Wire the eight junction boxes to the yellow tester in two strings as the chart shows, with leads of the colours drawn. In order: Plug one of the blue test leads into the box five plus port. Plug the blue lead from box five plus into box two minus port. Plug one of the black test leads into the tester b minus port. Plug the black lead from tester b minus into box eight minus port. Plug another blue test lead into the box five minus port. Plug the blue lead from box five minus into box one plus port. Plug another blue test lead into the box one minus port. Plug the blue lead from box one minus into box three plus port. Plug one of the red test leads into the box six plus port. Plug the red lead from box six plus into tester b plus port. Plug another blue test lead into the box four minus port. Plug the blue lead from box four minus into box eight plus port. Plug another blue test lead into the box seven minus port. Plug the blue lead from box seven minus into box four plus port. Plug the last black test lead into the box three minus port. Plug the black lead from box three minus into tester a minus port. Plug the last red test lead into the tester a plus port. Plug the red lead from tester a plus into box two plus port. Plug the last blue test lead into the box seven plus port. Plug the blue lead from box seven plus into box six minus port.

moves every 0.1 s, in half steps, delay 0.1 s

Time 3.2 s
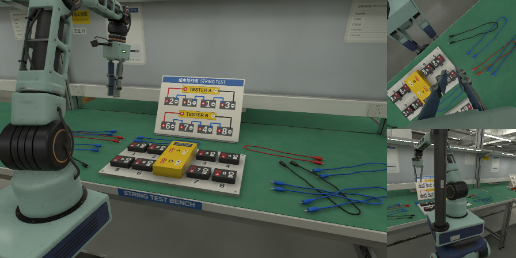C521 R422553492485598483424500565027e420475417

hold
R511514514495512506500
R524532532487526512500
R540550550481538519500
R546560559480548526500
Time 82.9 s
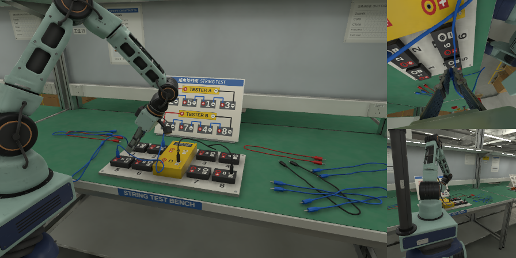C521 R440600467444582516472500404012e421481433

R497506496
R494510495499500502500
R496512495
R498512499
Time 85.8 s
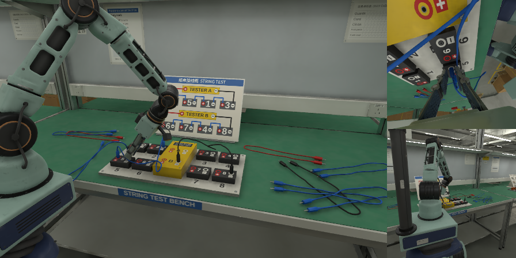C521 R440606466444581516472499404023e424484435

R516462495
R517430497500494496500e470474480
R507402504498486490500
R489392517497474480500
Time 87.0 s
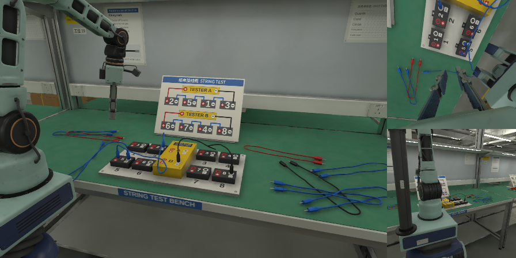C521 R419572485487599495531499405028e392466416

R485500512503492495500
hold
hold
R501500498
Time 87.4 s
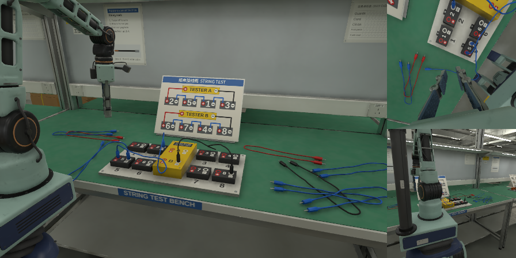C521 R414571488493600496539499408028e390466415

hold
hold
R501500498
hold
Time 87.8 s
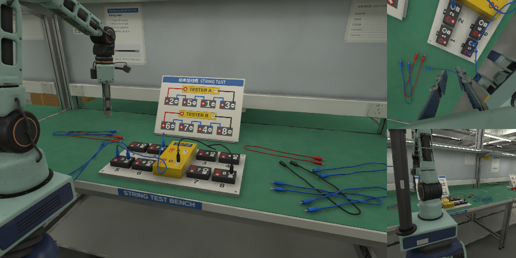C521 R414571488493600497539500408028e390466415

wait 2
B500499500
B499495500
B498491500
R503500499 B497486500
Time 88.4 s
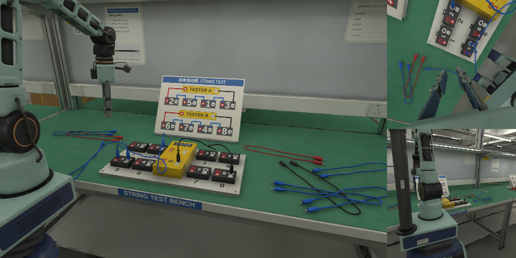C521 R415571487493600497539499408028e391466414

B496481500
B495477500
B494474500
B493471499
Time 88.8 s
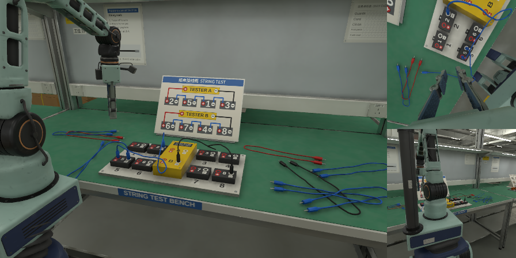C521 R422572483493600496539499408028e397466410

B493468499
B493465500
B493464500
B492463500
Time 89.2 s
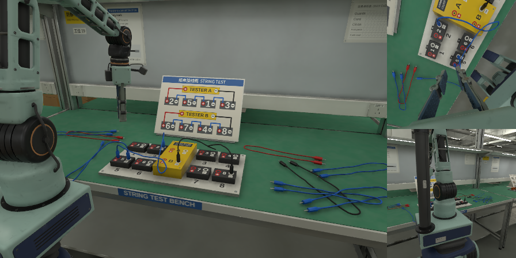C521 R433571475493600497539500408028e409466402

B492463499
B492463499
B492464500
B492466500
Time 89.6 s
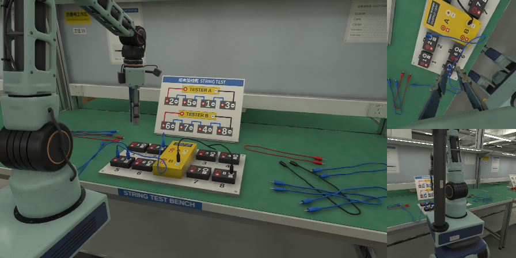C521 R447571465493600497539500408028e423466393

B493468500
B494470500
B494474500
B495478499
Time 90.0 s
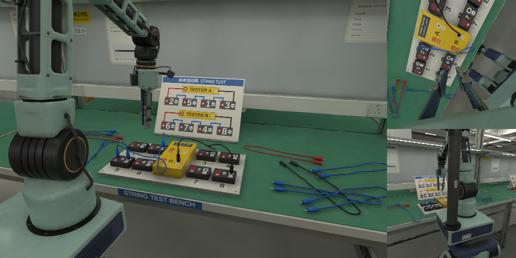C521 R459571457493600497539500408028e435466384

B496482499
B497486500
B498490500
hold
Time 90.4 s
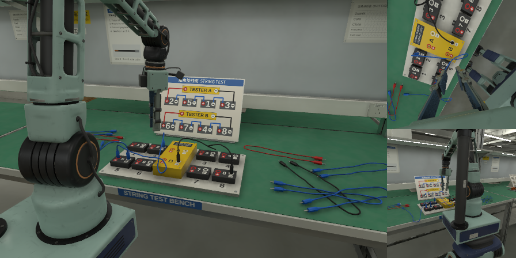C521 R467571452493600497539500408028e442466379

hold
hold
hold
hold
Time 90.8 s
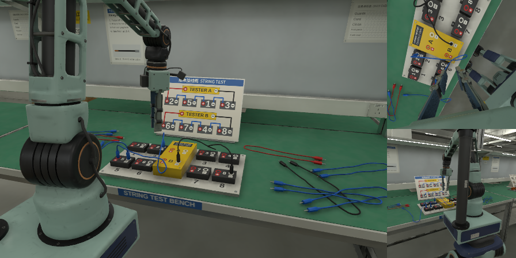C521 R467571452493600497539500408028e443466379

R477500515505488491500
R450498535509474482500
R423496550516462472500
R408498561521454468500
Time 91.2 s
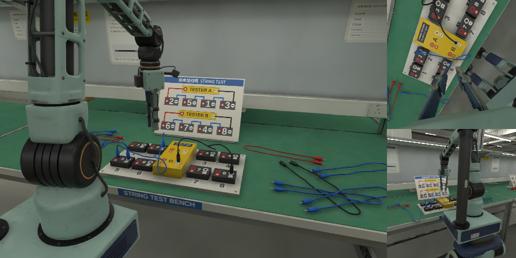C521 R462571455500600500547500412028e441465378

R402498564525450468500
R402498564528448472500
R402498564533446474500
R404500561536448478500
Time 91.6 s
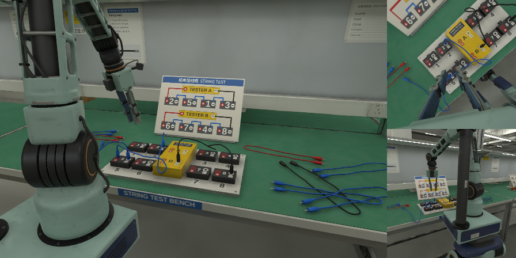C521 R442571469519596521576499435028e436465375

R404500561539448482500
R409500559539450486500
R424502548534458490500
R442504535525468495500
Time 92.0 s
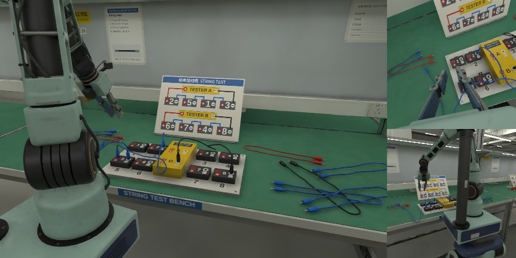C521 R419571483517580557596500472028e432465375

R453506530521472498500
R458510530521474498500
R462518526519478498500
R468526522513482500500
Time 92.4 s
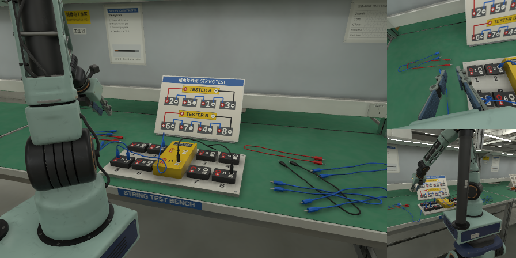C521 R409572489507570571600500490028e429466378

R473528522513482500500
R473528522515482501500
R468536522513484500500e510520559
R466568523511486501500e509538592
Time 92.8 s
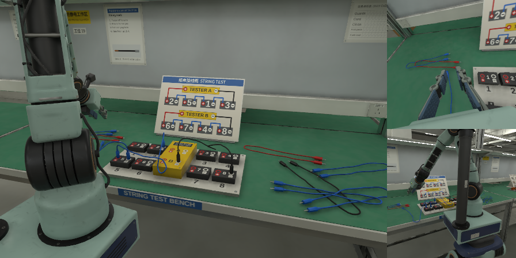C521 R403578494497562578600500504028e428468386

R466598527510488503500
R472600528
R481584524
R491554522
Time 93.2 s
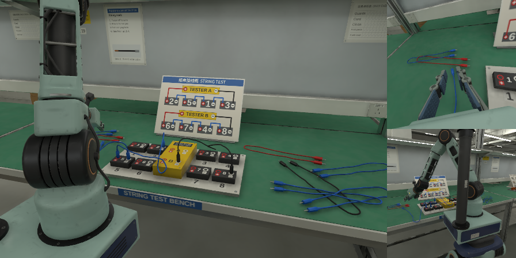C521 R396597500491558581599500511028e428479408

R497536519
R501518512
R501506503
R500500500
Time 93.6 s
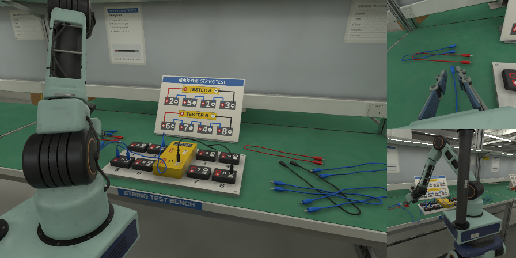C521 R394606504490557581599500512028e426486417

hold
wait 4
R499500502
hold
hold
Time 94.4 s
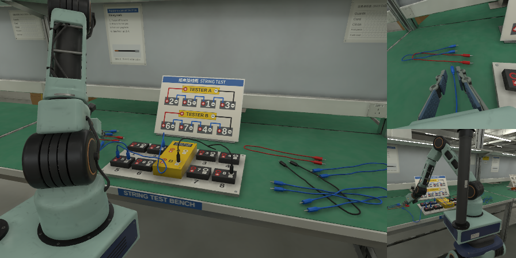C521 R394605504490557581599500512028e426486417

R498502504
R498512517
R495524531
R493532539500502500500
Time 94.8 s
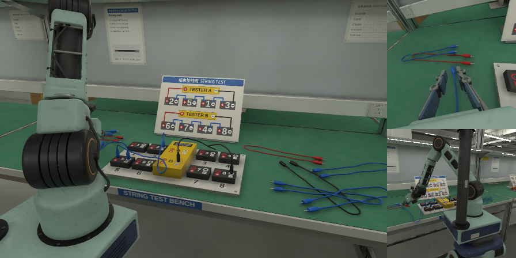C521 R394607505490557581599500512028e426488418

R494536538
R496536529
R500530518
R499524511
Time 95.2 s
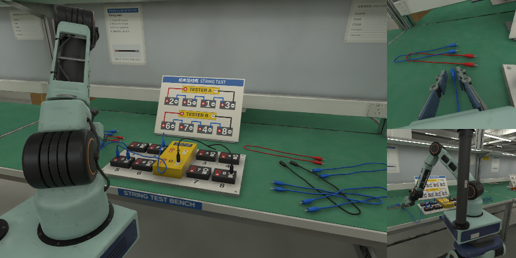C521 R393614513491558581599500511028e425495425

R500520509
R500512504
R501506503500500500472
hold
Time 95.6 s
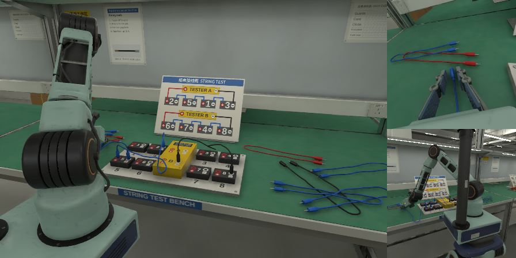C521 R393618515491557582599500511028e425499428

hold
hold
hold
hold
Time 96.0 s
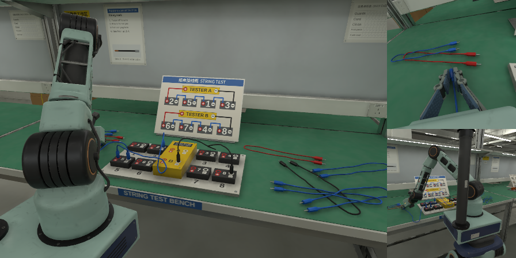C521 R392618515490557582599501511012e425499428

hold
hold
R504476500498502499500
R507448499496504498500
R507438499492512498500e469446446
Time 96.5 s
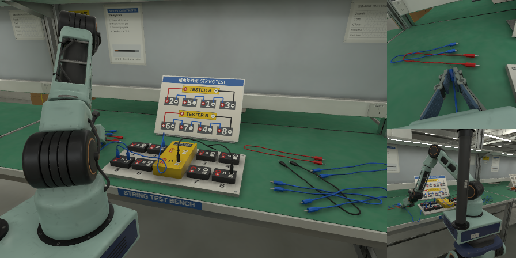C521 R393614515492557582599500510012e425498427

R508450497485520499500e450454443
R505456498482524500500
R508458497483524498500
R506460501484522501500
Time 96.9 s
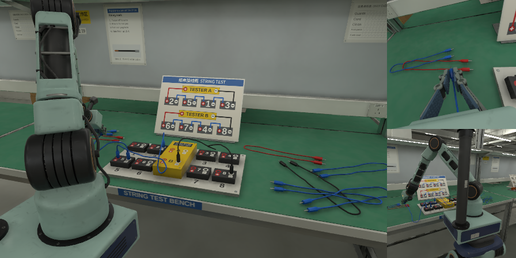C521 R395604515503566575600500496012e417488416

R504466502486520502500e479488476
R503470504485520503500e508492493
R506476501485520503500e529496508
R506478501485520503500e537500515
